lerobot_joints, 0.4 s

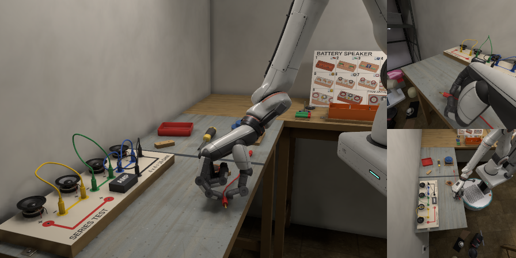R joints 6 23 138 -44 -42 73, 547 115 823, 4 50 -86, 100 2 6, 0, tips 24 51 154, 26 78 157, 9 62 96, -14 58 86, -30 57 78. Torso joints 504. Base. Camera 641 865 1232, -4 -96 -29, -100 4 -2
{"j1.pos": 6.0, "j2.pos": 22.9, "j3.pos": 138.0, "j4.pos": -43.5, "j5.pos": -42.0, "j6.pos": 72.5, "grip.pos": 0, "thumb_x.pos": 24.3, "thumb_y.pos": 50.8, "thumb_z.pos": 154.5, "index_x.pos": 26.0, "index_y.pos": 78.5, "index_z.pos": 156.8, "middle_x.pos": 9.4, "middle_y.pos": 61.7, "middle_z.pos": 96.4, "ring_x.pos": -13.6, "ring_y.pos": 58.4, "ring_z.pos": 86.1, "little_x.pos": -30.3, "little_y.pos": 57.1, "little_z.pos": 77.6, "t1.pos": 504.2, "forward.pos": 0.0, "left.pos": 0.0, "turn_left.pos": 0.0}

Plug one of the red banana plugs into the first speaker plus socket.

{"j1.pos": 5.9, "j2.pos": 23.1, "j3.pos": 137.9, "j4.pos": -43.3, "j5.pos": -42.1, "j6.pos": 72.4, "grip.pos": 0, "thumb_x.pos": 24.6, "thumb_y.pos": 53.1, "thumb_z.pos": 153.6, "index_x.pos": 26.5, "index_y.pos": 76.8, "index_z.pos": 156.1, "middle_x.pos": 9.3, "middle_y.pos": 61.8, "middle_z.pos": 96.4, "ring_x.pos": -13.8, "ring_y.pos": 58.1, "ring_z.pos": 85.8, "little_x.pos": -29.4, "little_y.pos": 56.4, "little_z.pos": 77.7, "t1.pos": 504.2, "forward.pos": 0.0, "left.pos": 0.0, "turn_left.pos": 0.0}
